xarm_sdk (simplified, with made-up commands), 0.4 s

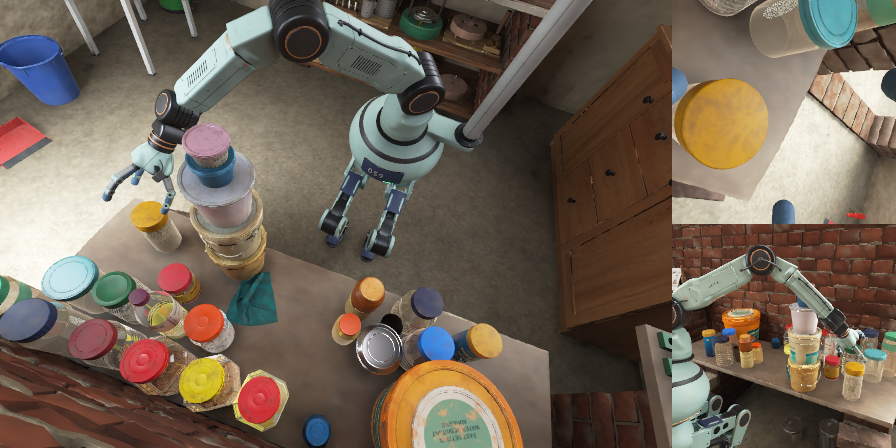R 495 -554 265, 66 -26 -71, 7 -92 40, 128, tips 0 -72 147, 62 36 146, -63 36 147. Base. Camera 765 11 977, -51 -8 -86, -37 92 13
arm.set_servo_cartesian([495.5, -554.2, 265.0, 150.9, -35.5, 22.5])
arm.set_gripper_position(767)
arm.move_thumb(0.0, -72.1, 146.8)
arm.move_index(62.5, 36.3, 146.4)
arm.move_middle(-62.5, 35.6, 146.6)
base.move(0.0, 0.0, 0.0)

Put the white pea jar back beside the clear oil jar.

arm.set_servo_cartesian([479.1, -553.5, 221.4, 156.2, -35.3, 16.8])
arm.set_gripper_position(769)
arm.move_thumb(0.0, -72.3, 146.7)
arm.move_index(62.8, 36.4, 146.3)
arm.move_middle(-62.9, 35.7, 146.5)
base.move(0.2, -0.1, 0.0)
